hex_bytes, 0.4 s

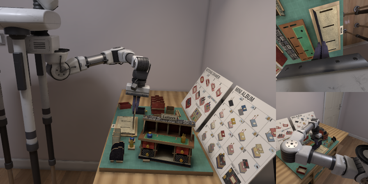R -1 390 997, -10 99 0, -99 -10 1, 3. Base. Camera 506, 1 29 96, 100 -3 0

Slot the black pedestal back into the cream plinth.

8057F988F800800800FFF800800800
